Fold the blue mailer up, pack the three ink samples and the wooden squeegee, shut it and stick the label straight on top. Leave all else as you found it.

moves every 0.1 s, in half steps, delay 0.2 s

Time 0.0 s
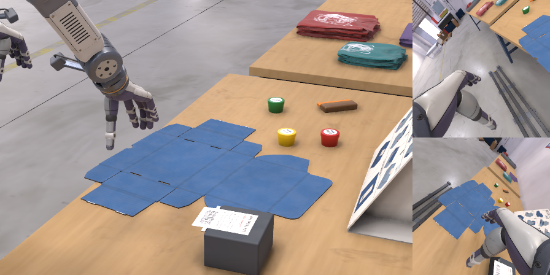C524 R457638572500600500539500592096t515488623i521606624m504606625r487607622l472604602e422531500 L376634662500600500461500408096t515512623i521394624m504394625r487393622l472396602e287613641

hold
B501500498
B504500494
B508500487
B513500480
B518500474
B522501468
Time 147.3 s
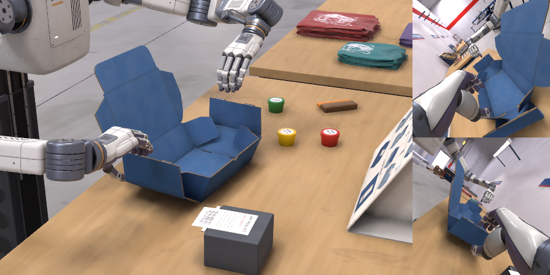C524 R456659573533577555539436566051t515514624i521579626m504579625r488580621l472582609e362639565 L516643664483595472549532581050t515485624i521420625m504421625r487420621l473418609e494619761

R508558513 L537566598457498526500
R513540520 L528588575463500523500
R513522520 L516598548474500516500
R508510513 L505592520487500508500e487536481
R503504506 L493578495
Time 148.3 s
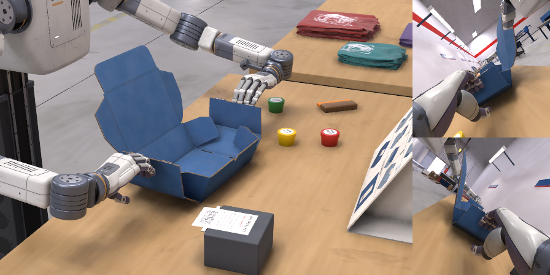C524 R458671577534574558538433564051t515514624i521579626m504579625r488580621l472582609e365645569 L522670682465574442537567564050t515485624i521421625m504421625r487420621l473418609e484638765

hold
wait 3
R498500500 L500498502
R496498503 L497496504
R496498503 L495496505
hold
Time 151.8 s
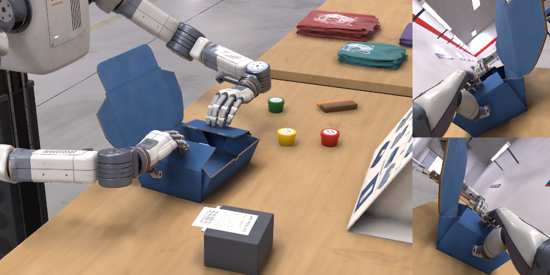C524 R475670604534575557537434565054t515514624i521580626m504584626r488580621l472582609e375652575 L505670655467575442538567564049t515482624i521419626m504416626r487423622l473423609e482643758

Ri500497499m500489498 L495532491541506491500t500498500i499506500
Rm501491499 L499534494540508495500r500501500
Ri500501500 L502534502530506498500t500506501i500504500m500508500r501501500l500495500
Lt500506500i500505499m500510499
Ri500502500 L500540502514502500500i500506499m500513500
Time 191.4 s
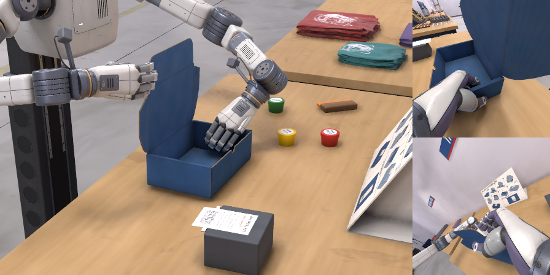C524 R460615610528514595596499472036t515521624i521572625m504572626r488573621l473575609e348626599 L503682662456587523548501588006t516459624i521438625m504438624r487440621l472436609e510629744

R538510515498488500500 L504504497t502475488i499513495m501505498r501503499
R532510532498490500500 Li499514495
R519508536 Ll500502500
R510506531t500506500i500496500m500494500r500496500l500495500 Lm500505498
R504504518
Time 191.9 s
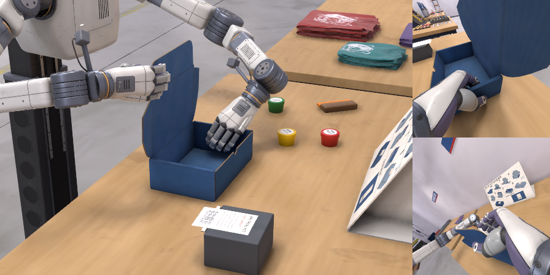C524 R467617615520515597598499480036t515521624i521572625m504572626r488573621l473575609e357630598 L503682661457587523548501588004t516457623i521437625m504438624r488440621l472437609e510629745

Ri500496500m500494499r500496500l500495500 Ll501502500
Rt500504500i500496500m500494499r500496500l500495500
Rt500504500i500496500m500495500r500496500l500495500
Rt500504500i500496500m500495500r500496500l500495500
Rt500504500i500496500m500495500r500496500l500495500
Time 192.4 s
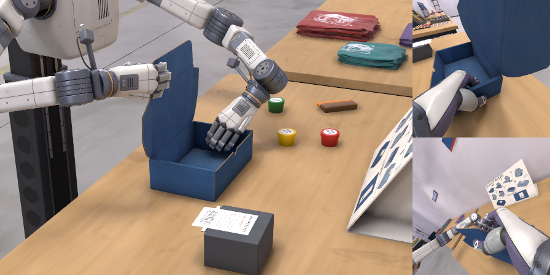C524 R467618617521515597598499479021t515529624i521566625m504563625r488567621l472567609e357630598 L503682661457587523548501588004t516457623i521437625m504438624r488440621l473440609e510629745

Rt500504500i500496500m500495500r500496500l500495500
Rt500504500i500496500m500495500r500496500l500495500
Rt500504500i500496500m500495500r500496500l500495500
Rt500504500i500496500m500495500r500496500l500495500
Rt500505500i500495500m500494500r500496500l500494500
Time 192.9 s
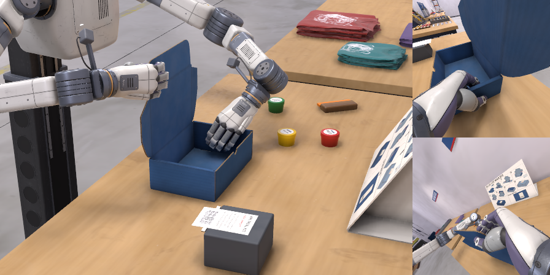C524 R467618617521515597598499479009t515534624i521560625m504556626r488561621l472559609e357630598 L503682661457587523548501588004t516457623i521437625m504438624r488440621l473440609e510629745

Rt500505500i500495500r500496500
Rt499500500i500495500m500499499r500496500
Ri500495500r500496500
Rt501512496i500496498m501495498r500492500l501496500
Rt502523491i500492496m501492497
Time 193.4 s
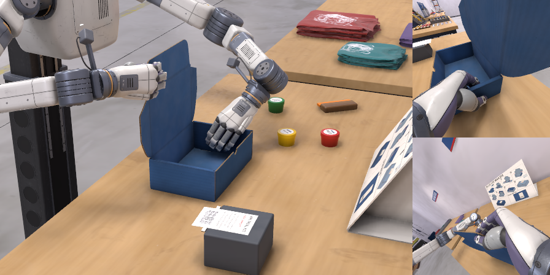C524 R467618617521515597598499479002t515536625i521553626m504553626r488554621l472553609e357630598 L503682661457587523548501588004t516457623i521437625m504438624r488440621l473440609e510629745

Rt504531487i499488494m501490496r500496498
Rt503529487i499488494r501495498
R489502506
R474504514500500498500t503527487m500490495r501495498
R455508522
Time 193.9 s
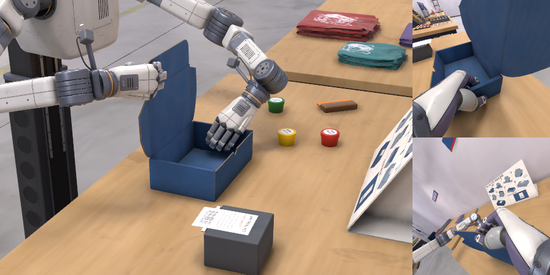C524 R467618617521515597598498479000t516539624i521552625m505552626r487551622l473550609e356630598 L503682661457587523548501588004t516457623i521437625m504438624r488440621l473440609e510629745

R441510528r501494497
R435514531500498500500l500498499e435502531
R435516531e437512539
R437522529e441514542
R441526526t504529487i499491496l501498499e443506540
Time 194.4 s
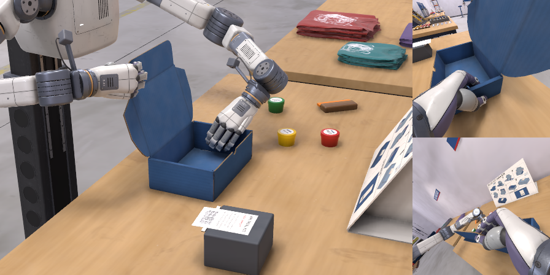C524 R452621625521516597598496479000t514538624i521550624m503552626r487552622l472550609e342630604 L503682661457587523549501587004t516457623i521438625m504438624r488440621l473440609e510629745

R449530523505500507500
R456532520508500515500
R471536512514498528500
R488540504517498538500
R502550498517498536500t505530487i499493497m501491496l502497499
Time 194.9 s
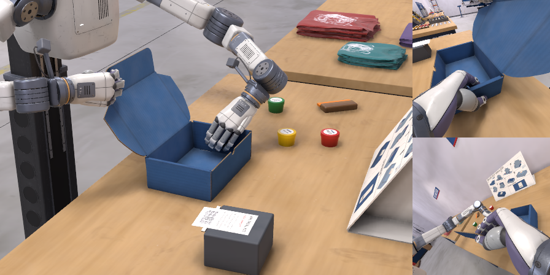C524 R441628629520513597598504479000t514538625i521550624m503552626r487553622l472551610e330631613 L503682661457587523549501587004t516457623i521438625m504438624r488440621l473440609e510629744

R511558492514500528500
R517554492508500517500e517488480
R521540491504500512500i499491496l499500500e520494481
R521510491e518492482
R521478491t502528487i499488495m501495497r500500501
